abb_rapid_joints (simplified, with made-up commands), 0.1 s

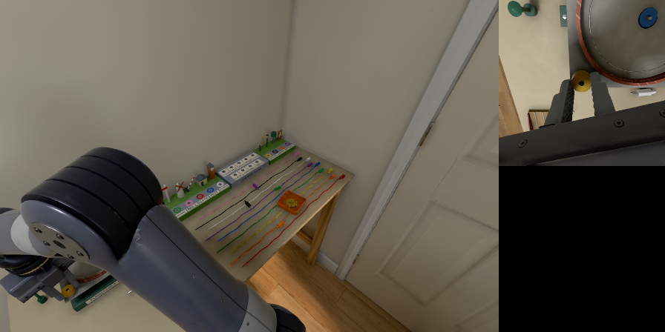R joints -33 37 76 0 67 13, 472 270 868, 0 0 -100, 33 -94 0, 24. Torso joints 390. Base. Camera 5 97 1428, 59 -52 -62, -66 -75 0
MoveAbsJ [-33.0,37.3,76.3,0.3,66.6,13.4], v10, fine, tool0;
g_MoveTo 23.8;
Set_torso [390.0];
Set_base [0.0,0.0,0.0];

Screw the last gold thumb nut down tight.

MoveAbsJ [-33.0,37.2,76.3,0.3,66.1,42.8], v20, fine, tool0;
g_MoveTo 13.5;
Set_base [0.0,0.2,0.0];
